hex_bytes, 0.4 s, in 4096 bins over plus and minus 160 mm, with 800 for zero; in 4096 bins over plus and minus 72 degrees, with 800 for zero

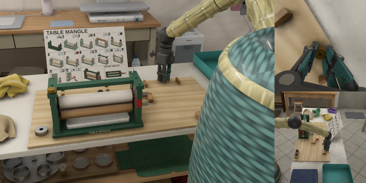R 155 670 1354, 0 100 0, 60 0 80, 23. Base. Camera 706, 1 49 87, 100 -2 0

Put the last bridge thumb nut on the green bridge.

7F77EE7598067FF79DE43800800800
